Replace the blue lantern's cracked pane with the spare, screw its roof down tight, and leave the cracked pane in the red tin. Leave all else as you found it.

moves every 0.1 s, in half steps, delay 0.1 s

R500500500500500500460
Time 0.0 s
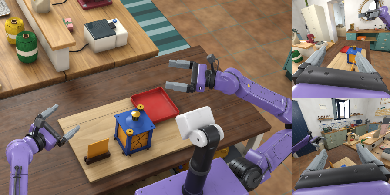C546 R551790562401507512511490599094e680824544 L468815525558507581577529443094e453848406

R496506498492500496460
R490516495483502489460
R483532491467504480480
R475546488452508471500e475464511
R469554486442512467500e465454514
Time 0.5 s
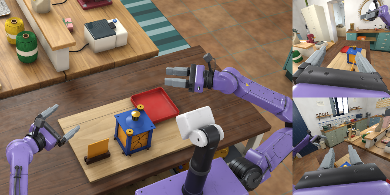C546 R549794560402518512513505599044e677820545 L468815525558507581577529443094e453848406

R467558486438518462500
R467560484438522460500
R469560484438524460500
R469560482440528460500
R469558482442532461500
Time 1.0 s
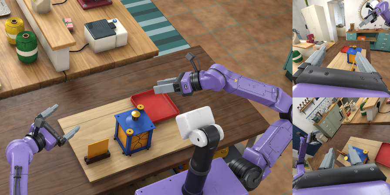C546 R542807557414550510534541585044e668808547 L468815525558507581577529443094e453848406

R471558484446536461500
R471558484448540459500
R473558484450542459500
R473556482454544459500
R473556482456548459500
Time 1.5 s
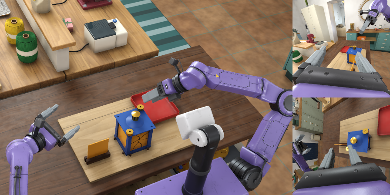C546 R535819554436576508568553551044e653794546 L468815525558507581577529443094e453848406

R473554482460550460500
R473554482464552458500
R473554482468554458500
R475554484471556456500
R475554482475558456500
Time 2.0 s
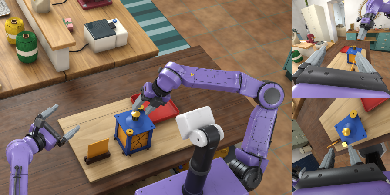C546 R530830551461592505592538511044e637786543 L468815525558507581577529443094e453848406

R475552484479558457500
R475548482484558459500
R479542487488550463500e404494466
R483534487492542469500e420498471
R488524491495528480500
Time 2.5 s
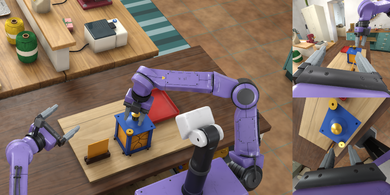C546 R525841547494600501594506466044e611782536 L468816525558507581577529443094e453848406

R494514496499516488500
hold
R502500500500502498500
R502500500
hold
R500500500
hold
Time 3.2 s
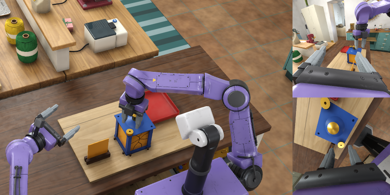C546 R524843546500600500591500459044e607782534 L468815525558507581577529443094e453848406

hold
R500516500500500500496
R498534500
R498556500
R498568498
R498564498
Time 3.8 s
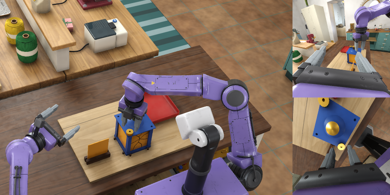C546 R524850546500600500591500459040e606784537 L468815525558507581577529443094e453848406

R500548498
R500528500
hold
hold
hold
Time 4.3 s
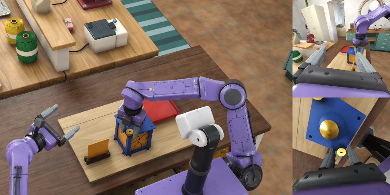C546 R524857546500600500591500459040e606785538 L468815525558507581577529443094e453848406

R500500500500502500472
hold
hold
hold
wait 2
R500500500500456500500
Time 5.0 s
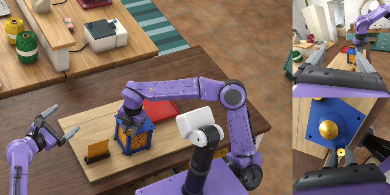C546 R524857546500600500591500458026e606785538 L468815525558507581577529443094e453848406

R500500500500412500500
R500500500500376500500e505516524
R500500500500366500500
R500500500500364500500
R500500500500364500500
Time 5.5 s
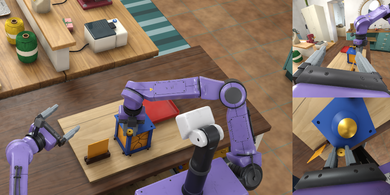C546 R524857546500600500597500526026e606788543 L468815525558507581577529443094e453848406

R500500500500364500500
R500500500500364500500e503514516
R500500500500364500500
R500500500500364500500
R500500500500362500500
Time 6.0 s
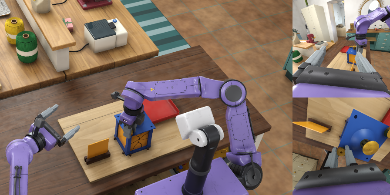C546 R524857546500600500531500595026e607792547 L468816525558507581577529443094e453848406

R500500500500362500500
R500500500500364500500
R500500500500364500500e499508510
R500500500500364500500
R500500500500364500500
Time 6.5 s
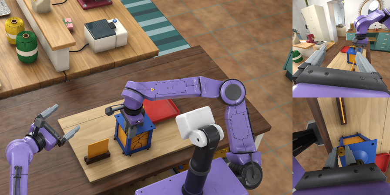C546 R524857546500600500437500578026e607794550 L468815525558507581577529443094e453848406

R500500500500364500500
R500500502500364500500
R500500502500364500500
R500500502500364500500
R500500502500362500500
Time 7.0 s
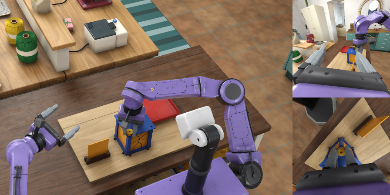C546 R524856546500600500400500490026e607797552 L468815524558507581577529443094e453848406

R500500500500370500500e500504502
R500500500500408500500
R500500500500450500500
hold
hold
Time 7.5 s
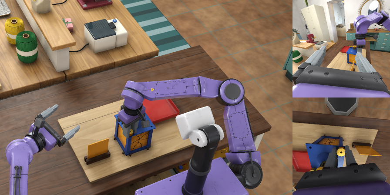C546 R524856546500600500431500428026e607797553 L468815525558507581577529443094e453848406

hold
hold
R500500502500546500512
R500500502500590500500
R500500500500626500500
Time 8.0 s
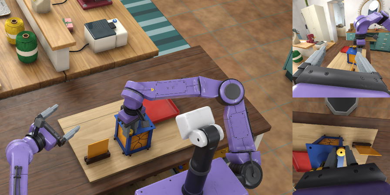C546 R523856546500600500418500443038e607797553 L468815525558507581577529443094e453848406

R500500500500636500500
R502500500500638500500
R502500500500638500500e501486488
R500500500500638500500
R500500500500638500500
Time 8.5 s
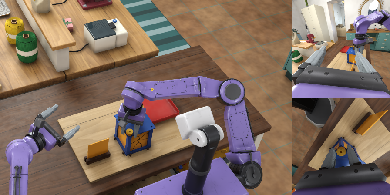C546 R524857546500600500408500538038e607795551 L468815525558507581577529443094e453848406

R500500498500638500500
R500498500500638500500
R500498500500638500500
R500500500500638500500e499486484
R500500500500638500500
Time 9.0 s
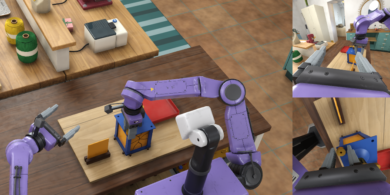C546 R523857546500600500483500599038e607793549 L468815525558507581577529443094e453848406

R502500500500640500500
R500498500500640500500
R502500500500638500500
R500500500500638500500e497482478
R500500500500638500500
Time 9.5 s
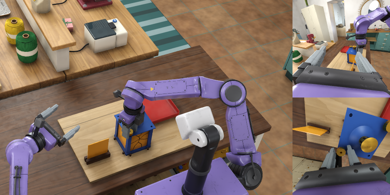C546 R524857546500600500575500567038e607790545 L468815525558507581577529443094e453848406

R500498500500638500500
R500500500500638500500
R500500500500638500500
R500500500500640500500e494478470
R500498500500640500500
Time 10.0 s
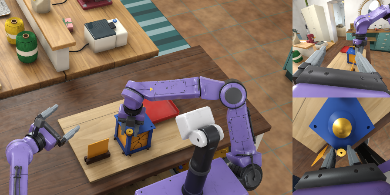C546 R523857546500600500596500472038e606786540 L468815525558507581577529443094e453848406

R502500500500638500500
R502500500500638500500
R500500500498638500500e488482459
R500500500498638500500
R500498500500624500474
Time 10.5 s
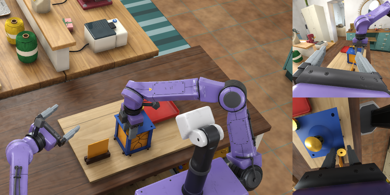C546 R524857546500600500536500407038e605783534 L468816525558507581577529443094e453848406

R500498500500548500500
R500498500500462500500
R500500500500394500500
R502500500500368500500
R500500500500360500500e510518537
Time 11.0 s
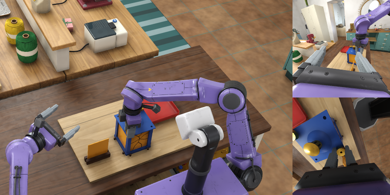C546 R523857546500600500545500411026e605783534 L468815525558507581577529443094e453848406

R500500500500360500500
R500500502500358500500
R500500502500358500500
R500500502500358500500
R500500502500360500500e504518526
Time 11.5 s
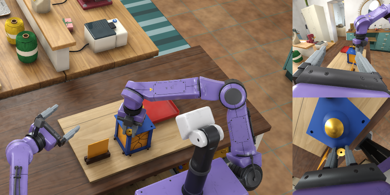C546 R524856546500600500600500492026e606787541 L468815524558507581577529443094e453848406

R500500502500360500500
R500500502500360500500
R500500502500360500500
R500500502500360500500
R500500502500358500500e501512514
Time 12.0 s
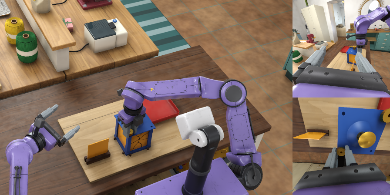C546 R524856546500600500558500581026e607791546 L468815525558507581577529443094e453848406

R500500502500358500500
R500500500500358500500
R500500500500360500500
R500500500500360500500
R500500500500360500500
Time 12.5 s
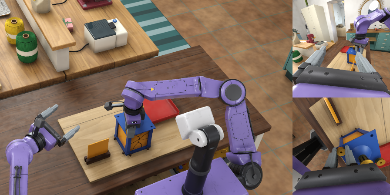C546 R524856546500600500461500592026e607794549 L468815525558507581577529443094e453848406

R500500500500358500500
R500500500500358500500e500508506
R500500500500358500500
R500500500500360500500
R500500500500360500500
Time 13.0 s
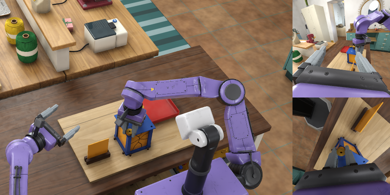C546 R524856546500600500401500513026e607796551 L468816525558507581577529443094e453848406

R500500500500360500500
R500500500500358500500
R500500500500366500500
R500500500500404500500
hold
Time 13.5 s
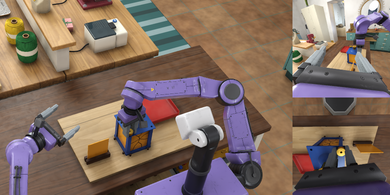C546 R523856546500600500432500427026e607798553 L468815525558507581577529443094e453848406

R502500500500482500500
hold
hold
hold
hold
R500500500500544500512e500492494
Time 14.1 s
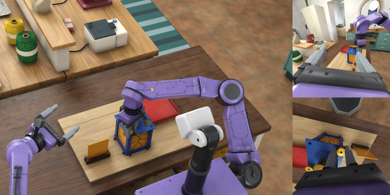C546 R523856546500600500438500421026e607798553 L468816525558507581577529443094e453848406

R500500500500590500500
R500500500500624500500
R500500500500636500500
R500500500500638500500
R500500500500638500500
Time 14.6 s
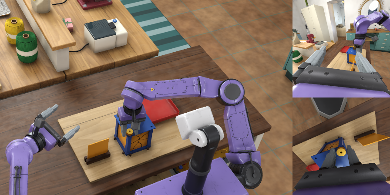C546 R523856546500600500401500489038e607797552 L468815525558507581577529443094e453848406

R502500500500638500500e503488490
R502500500500638500500
R500500500500638500500
R500500500500638500500
R500498500500640500500
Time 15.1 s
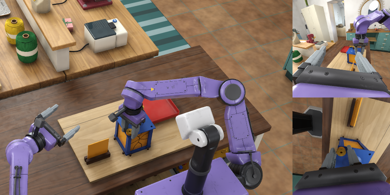C546 R524856546500600500438501578038e607794550 L468815525558507581577529443094e453848406

R500498500500640500500
R500500500500638500500e499484484
R500500500500638500500
R500500500500638500500
R500500500500638500500
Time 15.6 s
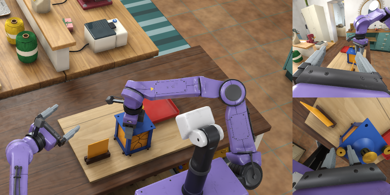C546 R523856546500600499524501597038e607792548 L468815525558507581577529443094e453848406

R502500500500638500500
R502500500500638500500e497482478
R500500500500638500500
R500498500500640500500
R500498500500640500500
